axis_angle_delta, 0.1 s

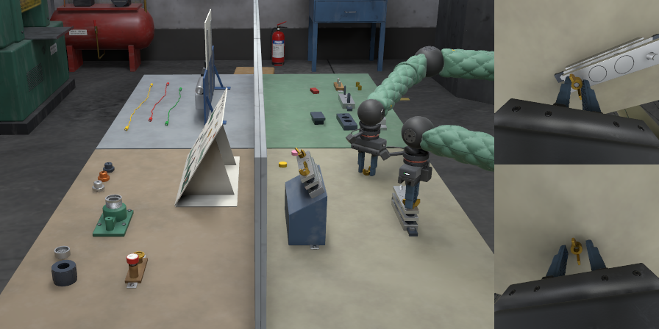R 856 12 895, 0 0 -100, 78 -63 0, 36. L 775 396 959, 0 0 -100, -52 -85 0, 20. Camera 1111 2035 1730, 7 -92 -38, -100 -7 -1

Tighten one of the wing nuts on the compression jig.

right position: 0.0 0.0 0.0; gripper: 0.9
left position: -0.1 0.0 0.0; rotation: -0.17 0.57 0.80 0.1; gripper: 6.0
